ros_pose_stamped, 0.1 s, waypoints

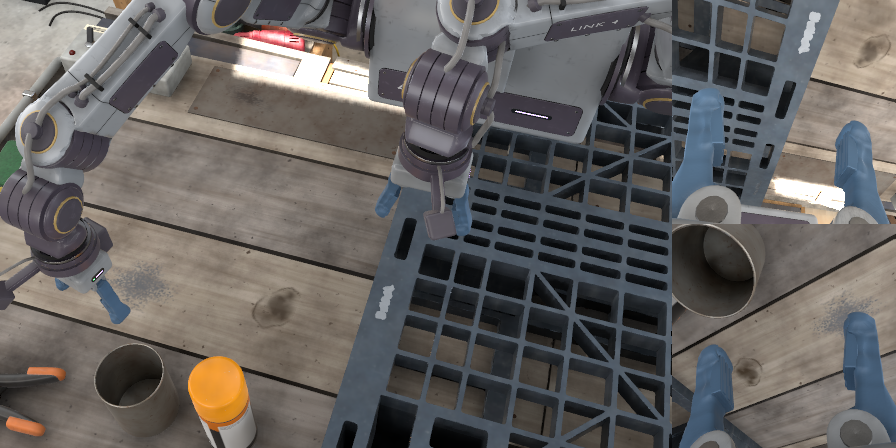R 451 -385 199, 1 0 -100, -26 -97 0, 72. L 311 -25 321, 0 0 -100, 0 -100 0, 72. Base. Camera 770 9 926, -56 -16 -81, -28 96 0
right_pose: {position: {x: 0.4514, y: -0.3852, z: 0.1991}, orientation: {x: 0.992, y: -0.130, z: 0.004, w: 0.001}}
right_gripper: {position: 0.0718}
left_pose: {position: {x: 0.3106, y: -0.0250, z: 0.3209}, orientation: {x: 1.000, y: 0.000, z: 0.000, w: 0.000}}
left_gripper: {position: 0.0720}
base: {forward: 0.0000, left: 0.0000, turn_left: 0.000}

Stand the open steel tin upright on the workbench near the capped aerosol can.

right_pose: {position: {x: 0.4306, y: -0.3924, z: 0.2161}, orientation: {x: 0.991, y: -0.130, z: 0.000, w: 0.000}}
left_pose: {position: {x: 0.3105, y: -0.0250, z: 0.3210}, orientation: {x: 1.000, y: 0.000, z: 0.000, w: 0.000}}
base: {forward: 0.0000, left: 0.0001, turn_left: 0.000}
